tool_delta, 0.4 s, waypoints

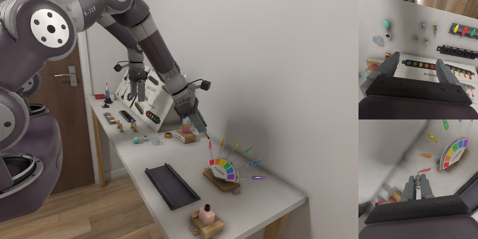R 88 253 650, 54 84 5, -16 16 -97, 17. L -187 215 911, 0 100 0, -50 0 87, 94. Base. Camera 1231, 1 33 94, 100 -4 0

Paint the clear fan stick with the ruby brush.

R503540512500500500495 L500499500500500500500 B500500500
